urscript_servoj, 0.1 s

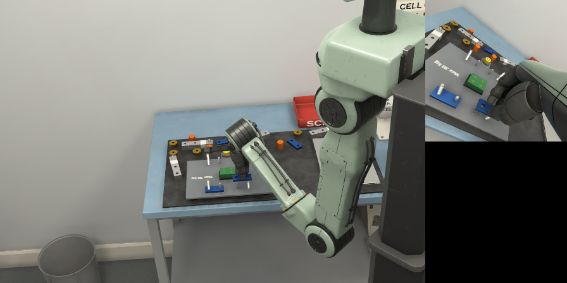R joints 1 0 127 -28 -99 37, 505 -92 92, -1 -2 -100, 64 -77 1, 3, tips 18 48 149, 31 67 149, 8 73 151, -13 51 67. Torso joints 639. Base. Camera -502 911 1222, 61 -54 -58, -70 -71 -8
servoj([0.0172, -0.0040, 2.2187, -0.4954, -1.7340, 0.6451])
rq_move(248)
set_thumb([0.018, 0.048, 0.149])
set_index([0.031, 0.067, 0.149])
set_middle([0.008, 0.073, 0.151])
set_ring([-0.013, 0.051, 0.067])
set_torso([0.639])
set_base([0.000, 0.000, 0.0000])

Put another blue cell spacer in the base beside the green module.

servoj([0.0168, -0.0071, 2.2081, -0.4936, -1.7259, 0.6509])
rq_move(255)
set_thumb([0.021, 0.063, 0.144])
set_index([0.030, 0.062, 0.147])
set_middle([0.007, 0.064, 0.147])
